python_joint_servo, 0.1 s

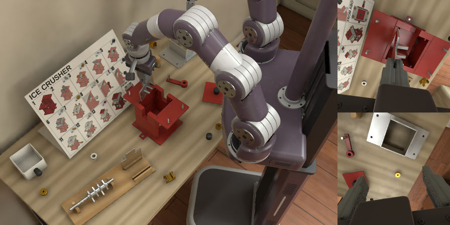R joints 43 18 16 109 0 37 -43, 323 -434 272, 0 0 -100, 0 -100 0, 94. L joints -29 31 16 87 8 46 -84, 432 -46 262, -6 -8 -99, -95 31 3, 3. Torso joints 828. Base. Camera 186 820 1364, 10 -55 -83, -98 -18 0
right.servo_j([0.750, 0.316, 0.284, 1.903, -0.001, 0.638, -0.749])
right.gripper.move(0.094)
left.servo_j([-0.511, 0.535, 0.287, 1.525, 0.140, 0.806, -1.473])
left.gripper.move(0.003)
torso.move(0.828)
base.move(0.000, 0.000, 0.000)

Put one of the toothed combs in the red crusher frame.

left.servo_j([-0.520, 0.571, 0.290, 1.488, 0.163, 0.803, -1.669])
left.gripper.move(0.000)
